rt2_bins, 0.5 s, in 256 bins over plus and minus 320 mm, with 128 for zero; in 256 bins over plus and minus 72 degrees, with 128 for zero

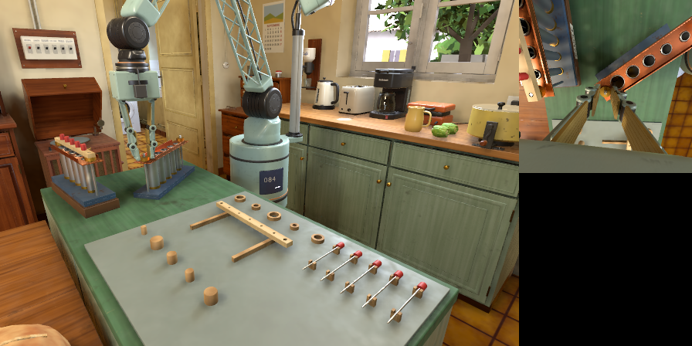R 318 -558 158, 0 0 -100, -16 99 0, 28. Base. Camera 1318 -637 426, -85 41 -34, 44 90 0

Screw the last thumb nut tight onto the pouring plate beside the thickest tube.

0 128 128 128 128 128 128 193 128 128 128
